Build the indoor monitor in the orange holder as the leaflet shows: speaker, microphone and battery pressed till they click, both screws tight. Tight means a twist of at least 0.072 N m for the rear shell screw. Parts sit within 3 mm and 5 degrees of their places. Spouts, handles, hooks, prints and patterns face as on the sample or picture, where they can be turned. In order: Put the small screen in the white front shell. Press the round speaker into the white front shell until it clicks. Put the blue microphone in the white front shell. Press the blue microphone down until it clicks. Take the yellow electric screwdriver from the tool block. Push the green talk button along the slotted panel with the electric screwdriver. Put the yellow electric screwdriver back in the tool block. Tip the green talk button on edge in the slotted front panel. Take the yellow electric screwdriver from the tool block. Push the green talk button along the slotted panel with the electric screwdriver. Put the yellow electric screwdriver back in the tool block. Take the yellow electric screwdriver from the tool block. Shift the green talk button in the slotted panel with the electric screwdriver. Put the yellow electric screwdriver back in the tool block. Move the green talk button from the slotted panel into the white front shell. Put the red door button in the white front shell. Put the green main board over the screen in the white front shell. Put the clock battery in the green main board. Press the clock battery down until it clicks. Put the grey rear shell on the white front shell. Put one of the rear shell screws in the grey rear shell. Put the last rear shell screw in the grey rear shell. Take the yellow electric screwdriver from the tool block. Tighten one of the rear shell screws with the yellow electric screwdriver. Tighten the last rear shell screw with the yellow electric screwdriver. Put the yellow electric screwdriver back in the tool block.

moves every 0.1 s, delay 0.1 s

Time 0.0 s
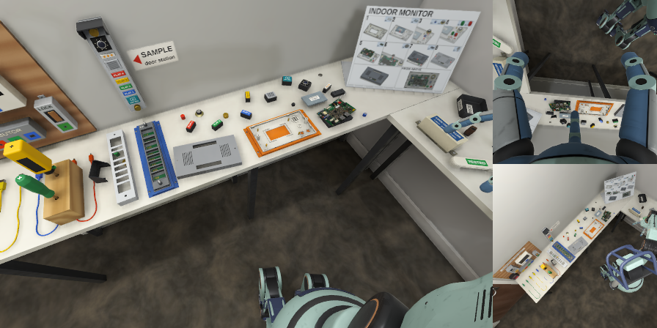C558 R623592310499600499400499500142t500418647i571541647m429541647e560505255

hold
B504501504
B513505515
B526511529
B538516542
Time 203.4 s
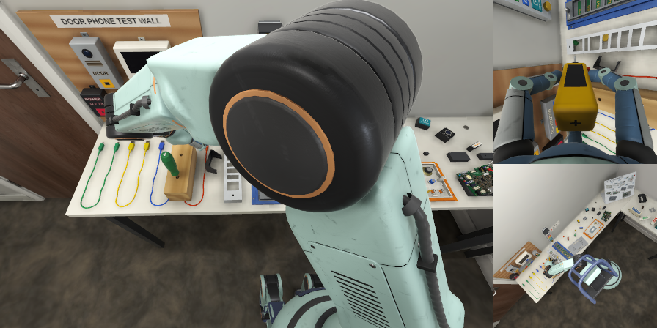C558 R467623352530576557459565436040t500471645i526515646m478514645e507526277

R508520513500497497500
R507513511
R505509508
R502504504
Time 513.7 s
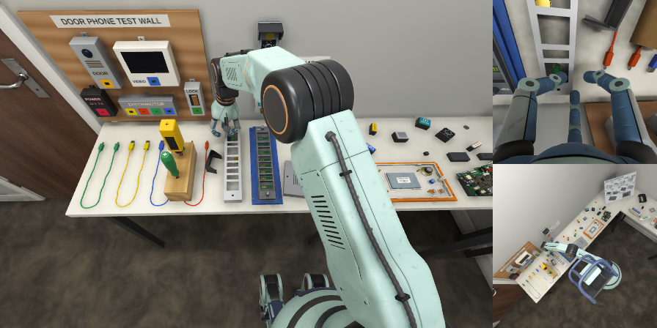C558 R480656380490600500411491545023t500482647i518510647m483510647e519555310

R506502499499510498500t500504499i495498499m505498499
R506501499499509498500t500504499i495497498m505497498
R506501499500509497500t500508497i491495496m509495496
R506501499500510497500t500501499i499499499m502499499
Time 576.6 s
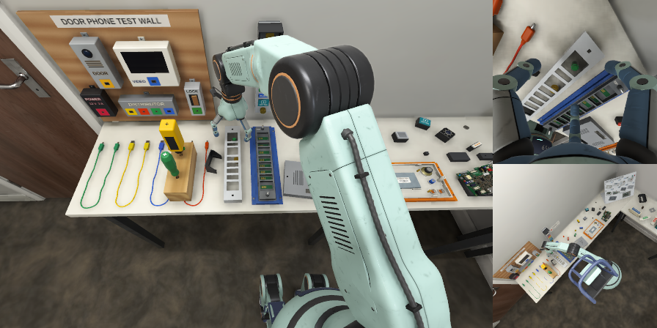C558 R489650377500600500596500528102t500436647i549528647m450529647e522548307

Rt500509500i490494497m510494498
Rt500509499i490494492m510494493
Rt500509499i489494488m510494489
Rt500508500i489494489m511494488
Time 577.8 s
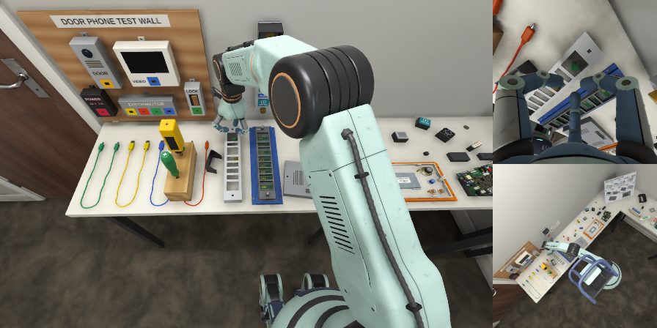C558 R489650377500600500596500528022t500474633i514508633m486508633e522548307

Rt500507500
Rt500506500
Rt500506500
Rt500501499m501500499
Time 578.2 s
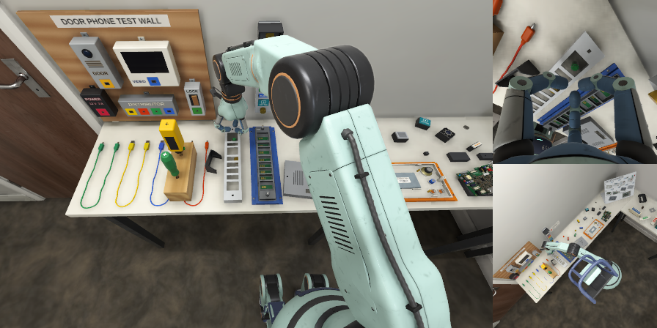C558 R489650377500600500596500528015t500482633i512507633m488507633e522548307

Rt500502499i496498498m503498498
Rt500503500i499500500m500500499
R500501500t500502499i498499498m502499498
Rt500501500i502501501m498501501
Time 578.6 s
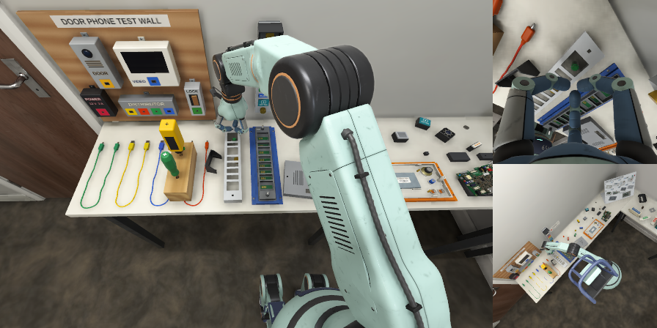C558 R489650377500600500596500528010t500485632i510506632m489506632e522548307

R500502500
R500502500
R500502500
R500502500
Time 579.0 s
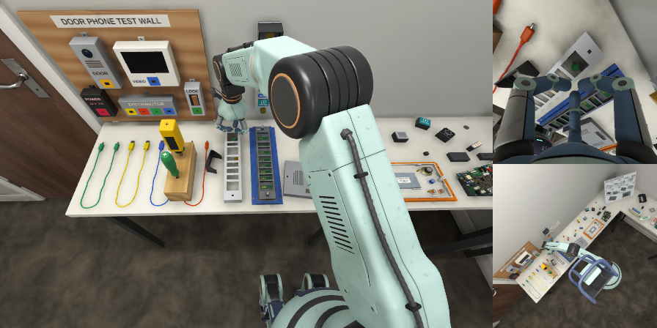C558 R489651377500600500596500528012t500485632i512507633m488507632e522548307

R500502500
R499502500
R499502500
R500502500
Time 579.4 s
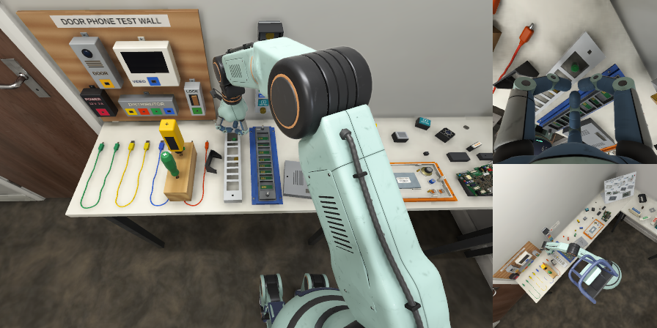C558 R489652377500600500596500528012t500485632i512507633m488507632e521548307

hold
R500502500
R500502500
R500502500
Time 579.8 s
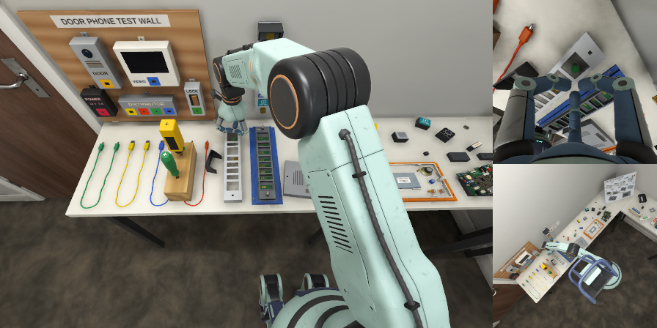C558 R489653377500600500596500528012t500485632i512507633m488507632e521549307

R500502500
R500502500
R500502500
R500502500
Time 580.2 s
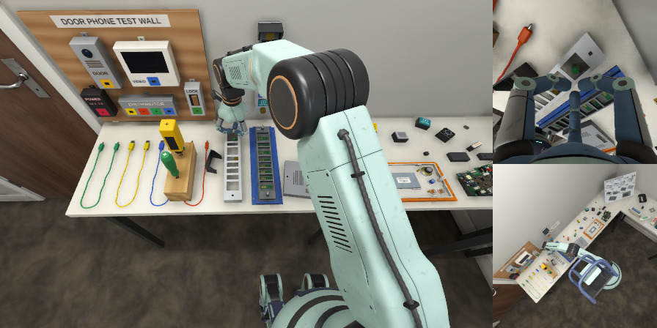C558 R489653377500600500596500528012t500485632i512507633m488507632e521549308

R500502500
hold
R500501500
R500502500
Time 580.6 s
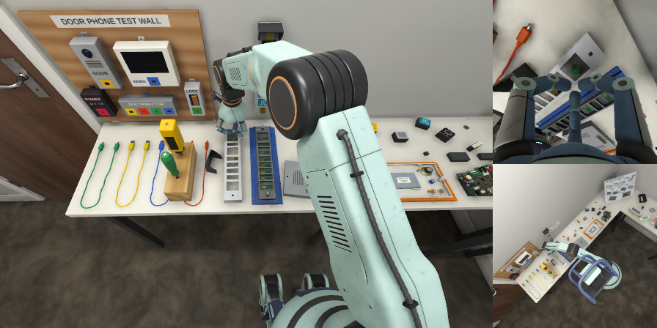C558 R489654377500600500596500528012t500485632i512507633m488507632e521550308

R499502500
R499502500
R500502500
R500502500
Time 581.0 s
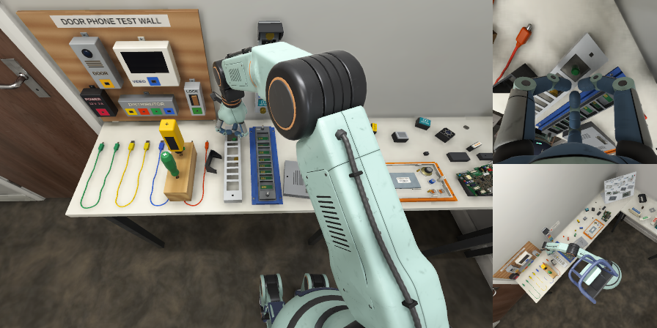C558 R489655377500600500596500528012t500485632i512507633m488507632e521550308

hold
R500501500
R500502500
R500502500
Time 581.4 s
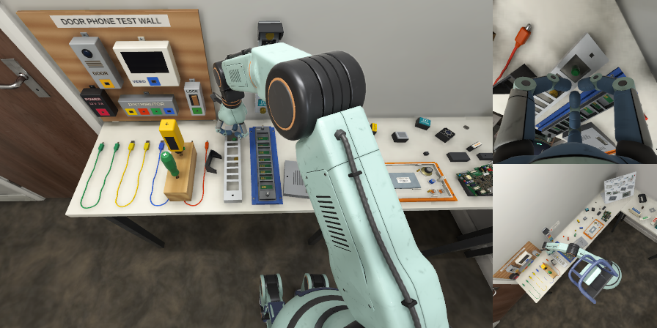C558 R489656377500600500596500528012t500485632i512507633m488507632e521551308

R500502500
R500502500
R500502500
R500502500
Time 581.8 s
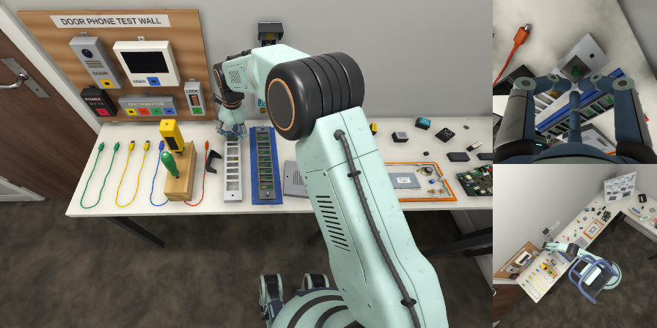C558 R489656377500600500596500528012t500485632i512507633m488507632e521551308

R500502500
R500502500
hold
R500502500
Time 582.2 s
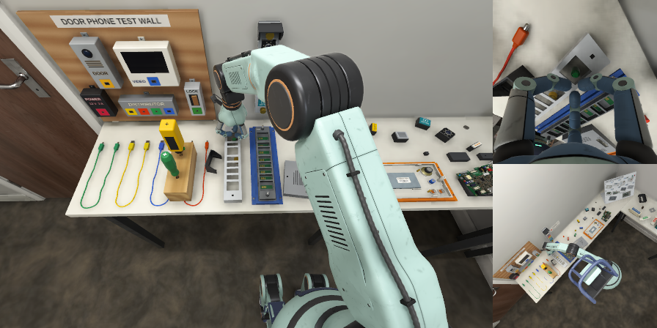C558 R489657377500600500596500528012t500485632i512507633m488507632e521551309

R500502500
R500502500
R499502500
R499502500
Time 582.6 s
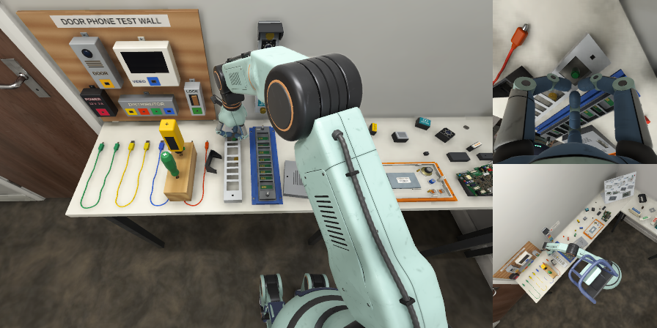C558 R489658377500600500596500528012t500485632i512507633m488507632e521552309

R500502500
hold
R500501500
R500501500
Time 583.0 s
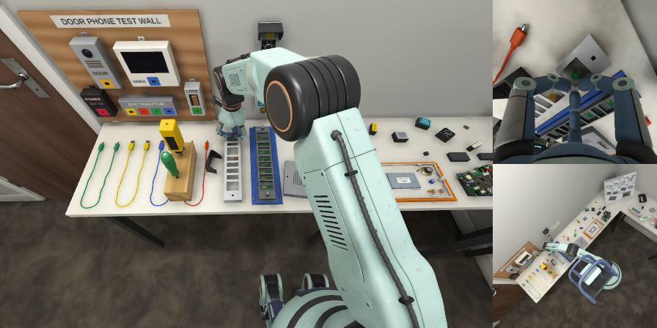C558 R488659377500600500596500528012t500485632i512507633m488507632e520552309

hold
hold
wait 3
R501496500
R501492499
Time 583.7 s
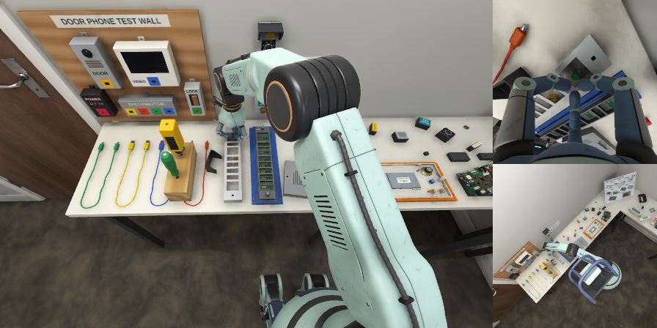C558 R488659377500600500596500528012t500485632i512507633m488507632e520552309

R502491498
R502492498
R501495499
R500498500
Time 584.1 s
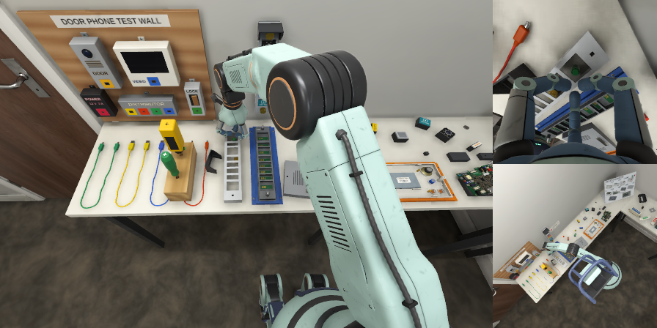C558 R489656377500600500596500528012t500485632i512507633m488507632e521550308

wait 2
Rt500500501
Rt500492507i507504507m493504507
Rt500476515i525515516m475514516
Rt500451516i544526516m456525516
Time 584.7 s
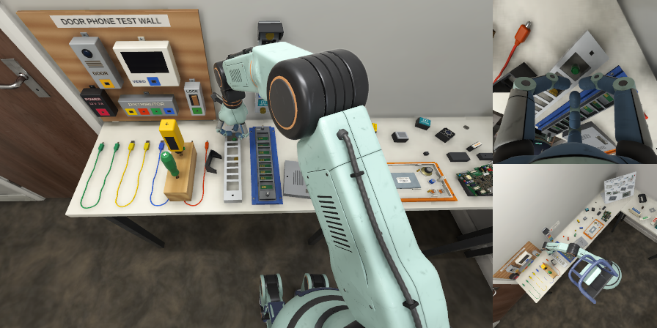C558 R489655377500600500596500528031t500476640i521512641m479512641e521550308

Rt500448508i545526507m455526507
Rt500459499i535520498m465521498
Rt500479496m481511496
Rt500491497i509505497
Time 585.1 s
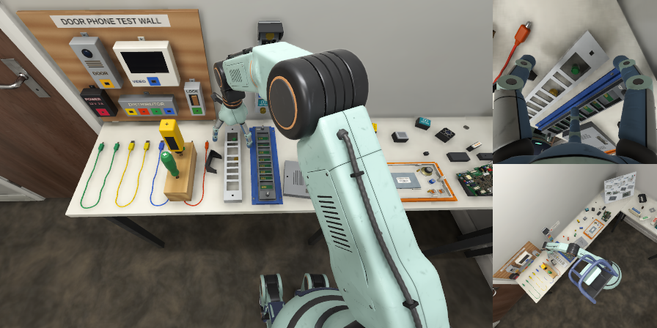C558 R489655377500600500596500528141t500421648i567539648m432539648e521550308

hold
hold
R499500501t500502500i497498500m503498500
R498500501501500501500t500514500i489494500m510494500
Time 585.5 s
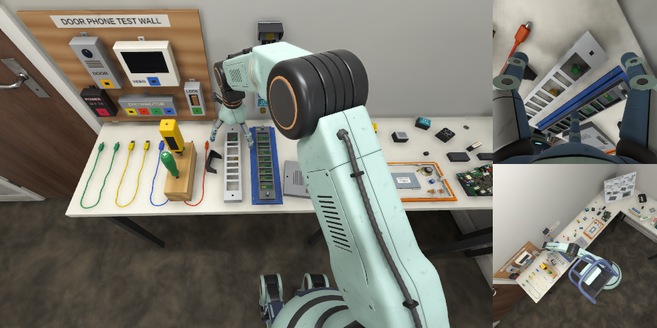C558 R489655377500600500596500528142t500418646i570540647m431540647e521550308

R498500502501500502500t500513500m510494500
R498500502502500502500t500510500i491495500m509495500
R498500502502500502500t500506500i490494500m509495500
R497500502502500502500t500505500i490494500m509495500
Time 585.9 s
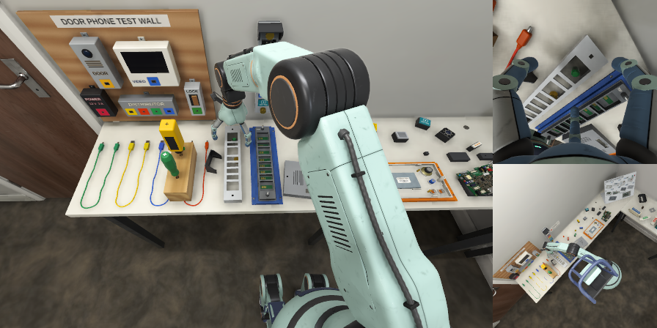C558 R488655378497600503596502529116t500433647i556533647m443533647e522549307

R498500503502500502500t500505500i490494500m509495500
R498500503502500502500t500506500i490494500m509495500
R498500502502500502500t500507500i490494500m509495500
R497500502502500502500t500508500i496498500m509495500
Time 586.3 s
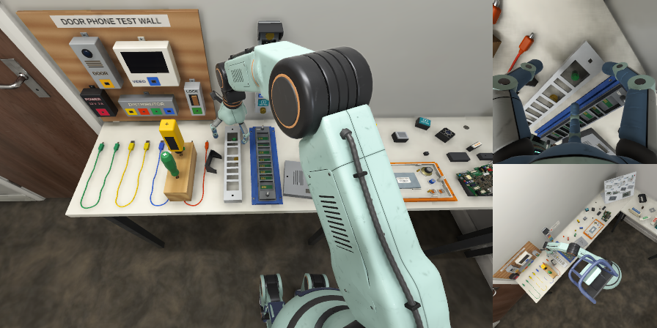C558 R487655379494600505596504529095t500440647i545526647m453527647e522549307

R497500502502500502500t500509500i496498500m504498500
R497500503502500502500t500509500m503498500
R498499503502500502500t500499500i499499500
R498499502501500502500t500501500i493496499m507496499
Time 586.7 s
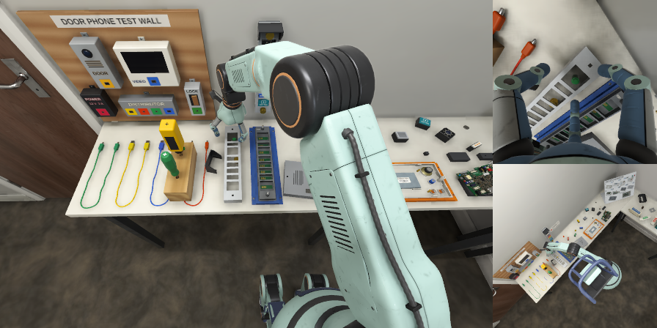C558 R486655380492599508596506529080t500450647i541524647m459524647e522548307

R498500502501500502500t500504500i499499500m501499500
R497501503502500502500t500505499i496498499m504498499
R497500503502500502500t500504500i502501500m498501500
R498500502502499502500i502501500
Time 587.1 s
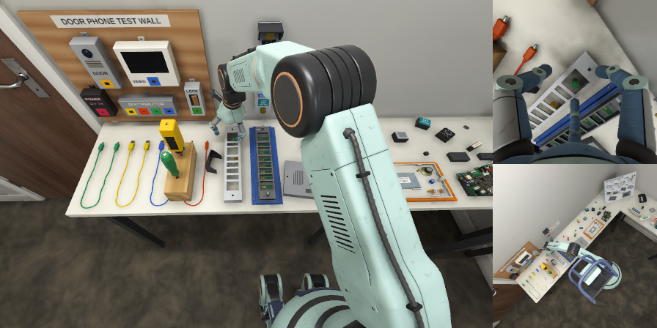C558 R484655381488599511595508529072t500453647i537522646m463521646e522548307

R498500502502500502500t500501500
R498500502502500502500
R497500502502500502500
R498500502502500502500
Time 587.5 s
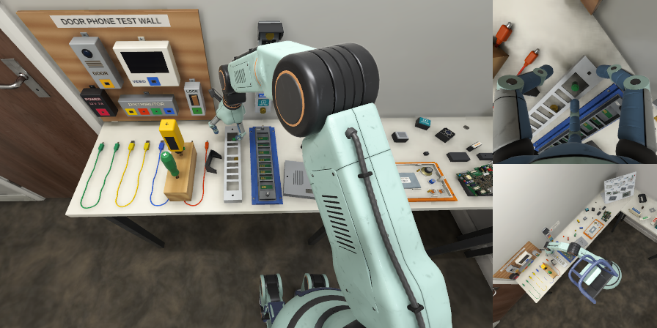C558 R483655382486598514595510530075t500454647i539523646m461522647e523547307

R498500502502500502500
R498500503502500502500
R497500502502500502500
R497501502502500502500
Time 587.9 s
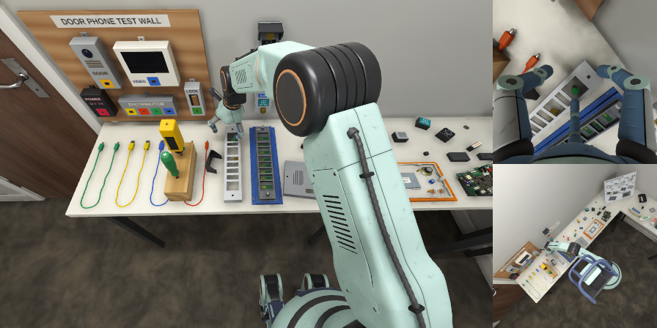C558 R482655383482597517595512530075t500454647i539523646m461523647e523546306

R498501502501500502500
R498503502501500502500
R499504502
R499505501
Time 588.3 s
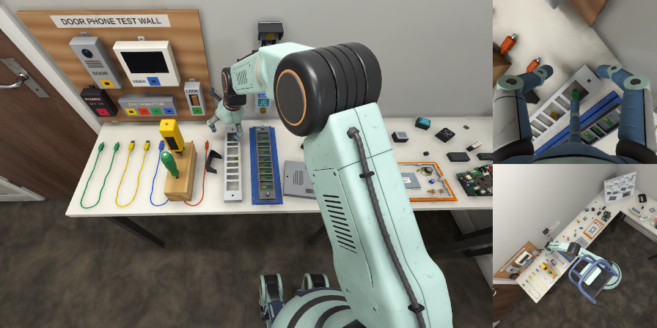C558 R481656384480596518594514530075t500454647i539523646m461523647e523547307

R500505500
R500504500
R500502500
R500501500
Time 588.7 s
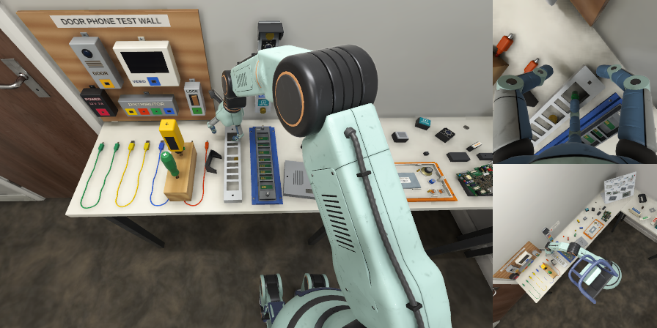C558 R481658384480596518594514530075t500454647i539523646m461523647e523548307

hold
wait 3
R501500500
R501501500
hold
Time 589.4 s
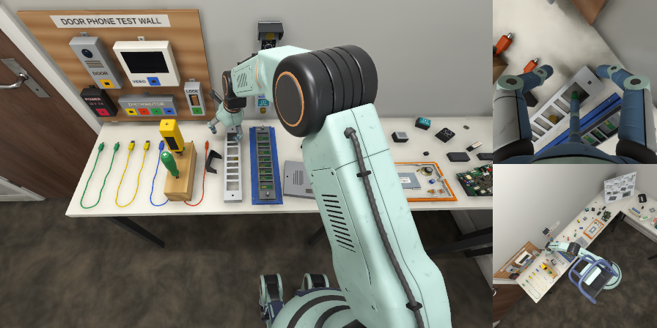C558 R482658384480596518594514530075t500454647i539523646m461523647e523548307

R500502500
hold
Rm499501500
R499502501m498501500
hold
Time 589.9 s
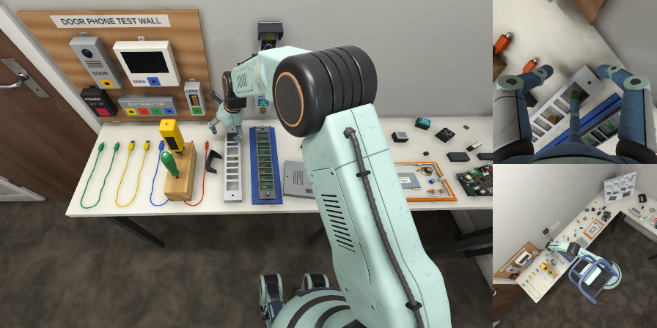C558 R481659384480596518594514530074t500454647i539523646m462522646e523548308

R499501501
R499501501m497502501
R498501501
hold
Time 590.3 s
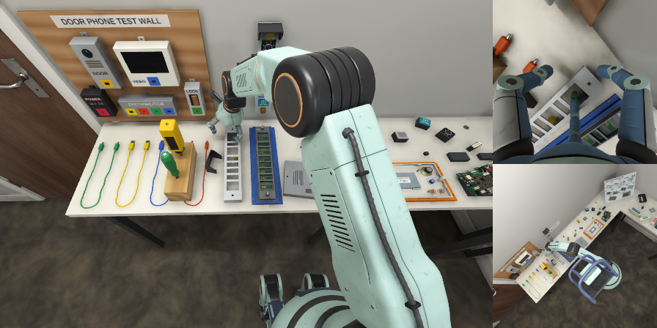C558 R481658385480596518594514530075t500454647i539523646m460523646e523549308

R499502501
hold
hold
hold
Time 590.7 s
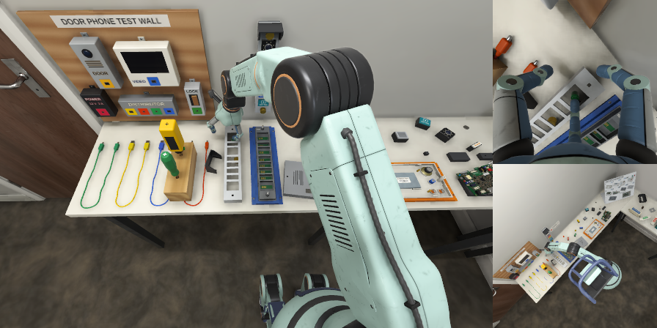C558 R481658385480596518594514530075t500454647i539523646m460523646e523549308

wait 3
R499502500m497502501
R499502501
R498502501
hold
R499502501
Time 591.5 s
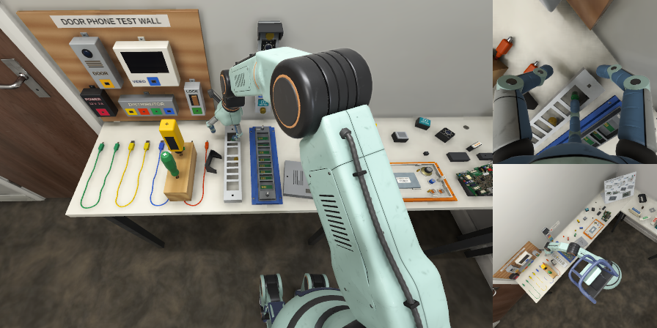C558 R480658386480596518594513530076t500454647i539523646m460523647e522549308

hold
R500500500
R500496500m498501500
R501493499
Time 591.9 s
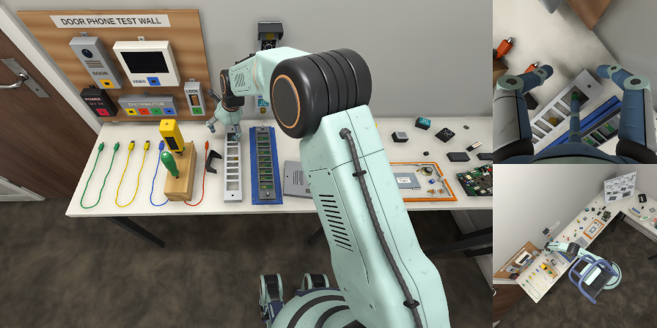C558 R480658386480596518594514530077t500454647i539523646m458524647e522549308

R506493494m501499500
R512496489m502499500
R515499486
R516501485501500500500
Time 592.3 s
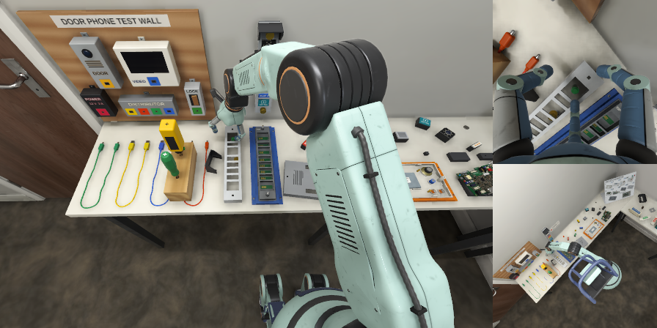C558 R484656382480596519594514530076t500454647i539523646m459524647e524545306

R513501488
R509501492
R504501496
hold
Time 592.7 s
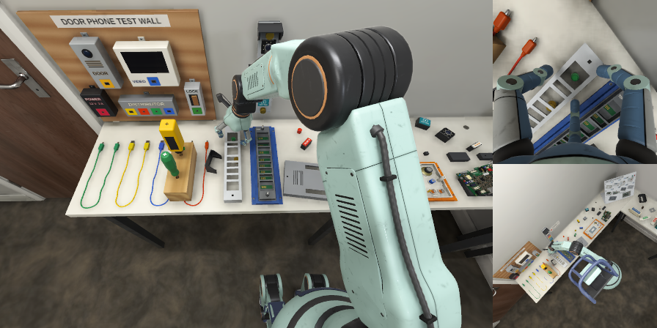C558 R488656378480596520594514530076t500454647i539523646m460524647e527541304

hold
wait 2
R497500504
R493499507
R488499511
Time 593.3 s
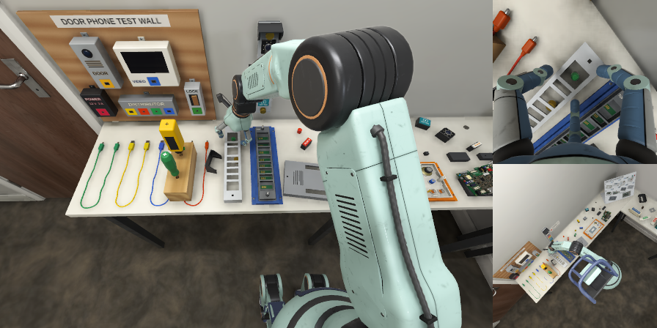C558 R488656379480596519594514530076t500454647i539523646m460524647e526542304

R486499513499500500500
R488501511
R491503508
R495504504
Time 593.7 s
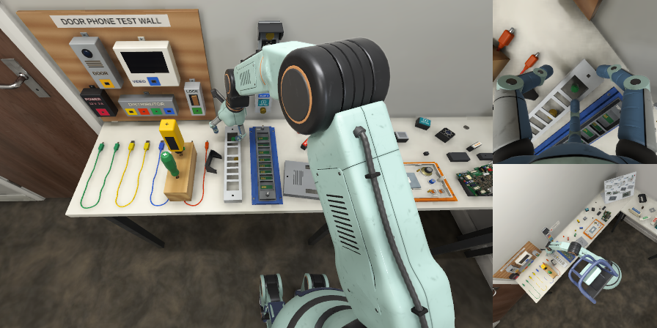C558 R483656383480596518594514530076t500454647i539523646m460524647e524547307

R499505501
R501504500
R501504500
R500503500
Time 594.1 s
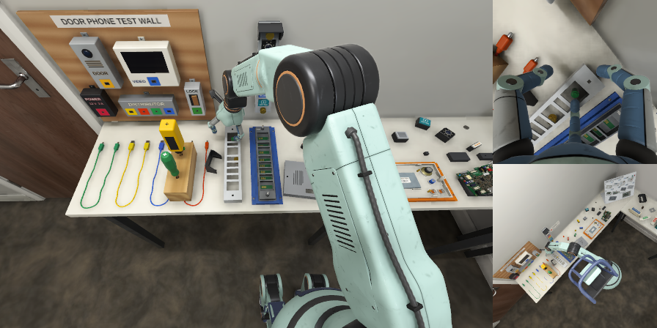C558 R482658384480596518594514530076t500454647i539523646m460523647e523548307

R499502501
R498501501
R499501501
R499500501
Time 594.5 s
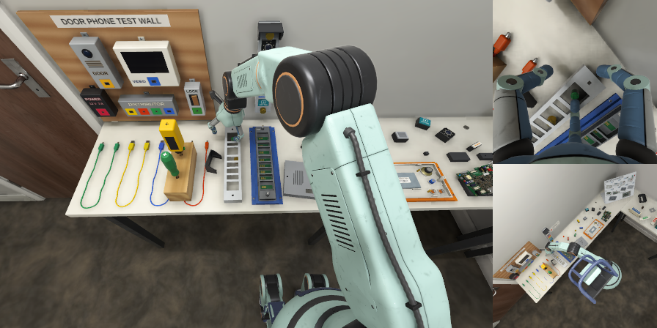C558 R481659384480596518594514530076t500454647i539523646m460523647e523549308

hold
hold
hold
hold
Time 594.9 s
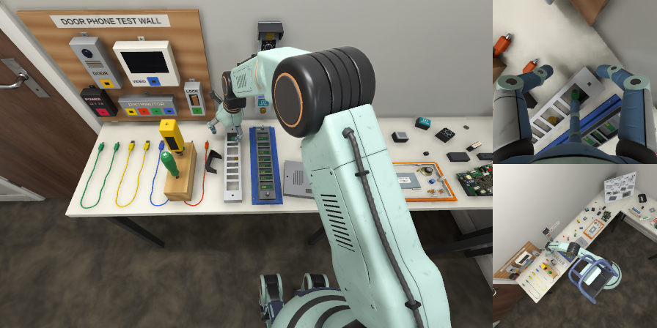C558 R481659385480596518594514530076t500454647i539523646m460523647e523549308

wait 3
R499500501
hold
hold
R500501501
hold
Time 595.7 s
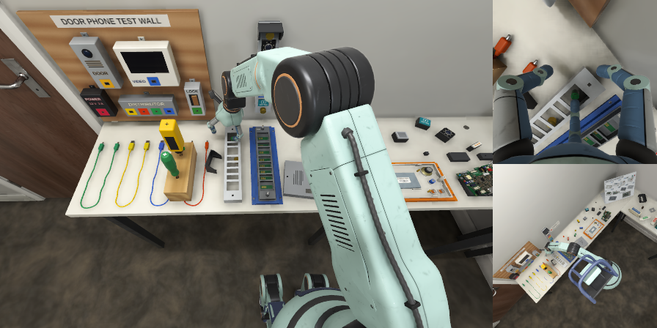C558 R481659385480596519594514530076t500454647i539523646m460523647e523549308

hold
hold
R500499500
hold
R500499499
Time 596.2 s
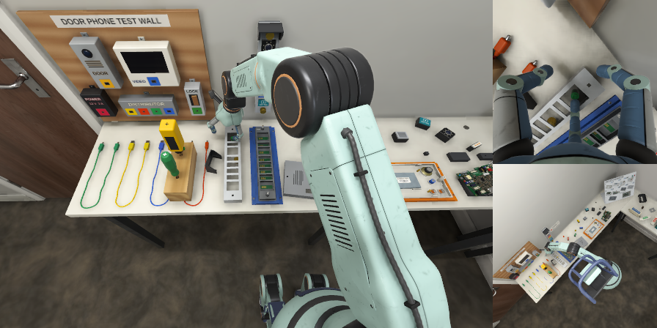C558 R481659385480596519594514530075t500454647i539523646m460523647e523549308

hold
hold
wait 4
R500496500
R502492499
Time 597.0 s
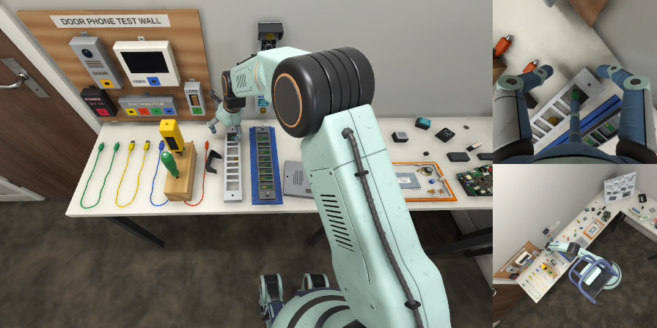C558 R481658385480596518594514530075t500454647i539523646m460523647e523548308

R507492494
R512495488501500501500
R516498484
R518501483501500502500
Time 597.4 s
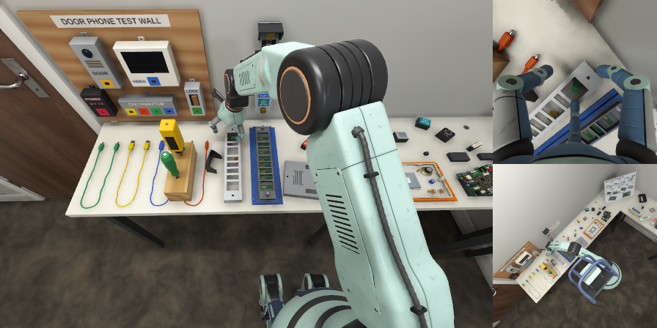C558 R485656381479596519594514530075t500454647i539523646m460523647e526542305

R513507487505499506500
R507511492509499510500
R503510497508500510500
R502507500506501506500
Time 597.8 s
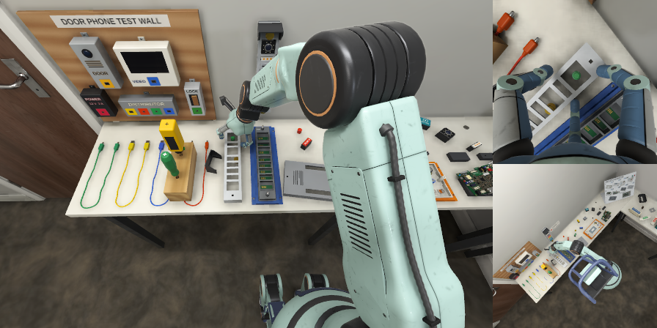C558 R489659377469591528592521532076t500454647i539523646m460524647e530539303

R501504501504500503500
hold
R500500500
hold
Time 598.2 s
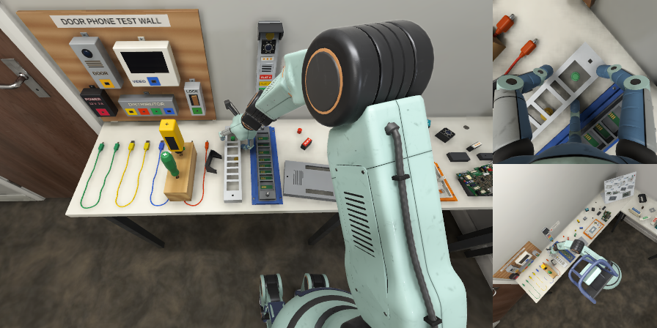C558 R489660377466588532591523533076t500454647i539523646m460524647e531539303

Rt500512500i490494500m510494500
hold
Rt500512500i490494500m507496500
Rt500512500i490494500m499500499
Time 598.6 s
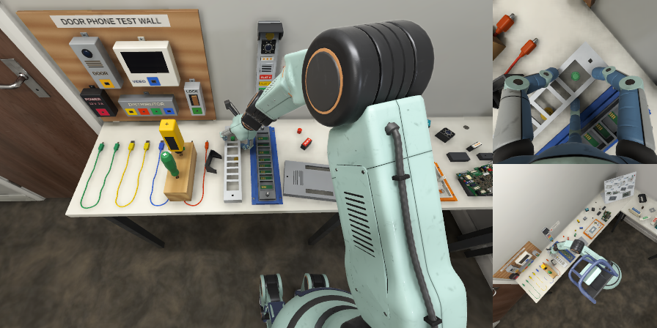C558 R489660377466588532591523533058t500466647i530517647m464521648e531539303

Rt500512500i490494500
Rt500512500i490494500
Rt500506500i490494500
Rt500505500i495497500
